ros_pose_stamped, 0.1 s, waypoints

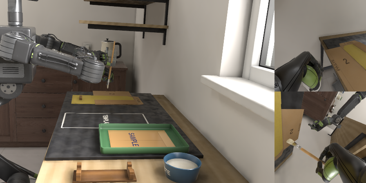R 495 100 196, 98 3 -20, -3 100 -1, 0, tips 18 36 106, 19 54 108, 6 45 63, -11 43 56, -22 42 51. L 505 311 43, -4 -57 -82, -100 7 1, 0, tips 21 -44 80, 17 -47 124, 6 -44 74, -10 -40 66, -22 -39 60. Base. Camera 216 -1454 413, 26 94 -22, 97 -25 6
right_pose: {position: {x: 0.4948, y: 0.0998, z: 0.1956}, orientation: {x: -0.017, y: 0.773, z: 0.004, w: 0.634}}
right_gripper: {position: 0.0000}
right_thumb: {thumb_x: 0.0178, thumb_y: 0.0360, thumb_z: 0.1061}
right_index: {index_x: 0.0187, index_y: 0.0541, index_z: 0.1084}
right_middle: {middle_x: 0.0064, middle_y: 0.0451, middle_z: 0.0630}
right_ring: {ring_x: -0.0105, ring_y: 0.0430, ring_z: 0.0559}
right_little: {little_x: -0.0221, little_y: 0.0417, little_z: 0.0506}
left_pose: {position: {x: 0.5049, y: 0.3110, z: 0.0429}, orientation: {x: 0.652, y: -0.697, z: 0.202, w: 0.221}}
left_gripper: {position: 0.0000}
left_thumb: {thumb_x: 0.0209, thumb_y: -0.0438, thumb_z: 0.0803}
left_index: {index_x: 0.0172, index_y: -0.0475, index_z: 0.1244}
left_middle: {middle_x: 0.0058, middle_y: -0.0438, middle_z: 0.0739}
left_ring: {ring_x: -0.0103, ring_y: -0.0404, ring_z: 0.0661}
left_little: {little_x: -0.0220, little_y: -0.0386, little_z: 0.0597}
base: {forward: 0.0000, left: 0.0000, turn_left: 0.000}

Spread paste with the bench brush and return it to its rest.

right_pose: {position: {x: 0.4701, y: 0.1952, z: 0.1835}, orientation: {x: -0.060, y: 0.777, z: 0.028, w: 0.626}}
right_gripper: {position: 0.0001}
right_thumb: {thumb_x: 0.0179, thumb_y: 0.0510, thumb_z: 0.0990}
right_index: {index_x: 0.0237, index_y: 0.0351, index_z: 0.0914}
right_middle: {middle_x: 0.0064, middle_y: 0.0439, middle_z: 0.0634}
right_ring: {ring_x: -0.0108, ring_y: 0.0433, ring_z: 0.0558}
right_little: {little_x: -0.0217, little_y: 0.0417, little_z: 0.0506}
left_pose: {position: {x: 0.5049, y: 0.3104, z: 0.0431}, orientation: {x: 0.651, y: -0.699, z: 0.199, w: 0.220}}
left_thumb: {thumb_x: 0.0215, thumb_y: -0.0447, thumb_z: 0.0805}
left_index: {index_x: 0.0166, index_y: -0.0486, index_z: 0.1247}
left_middle: {middle_x: 0.0061, middle_y: -0.0435, middle_z: 0.0746}
left_ring: {ring_x: -0.0103, ring_y: -0.0404, ring_z: 0.0660}
left_little: {little_x: -0.0219, little_y: -0.0381, little_z: 0.0604}
base: {forward: -0.0001, left: 0.0003, turn_left: 0.000}
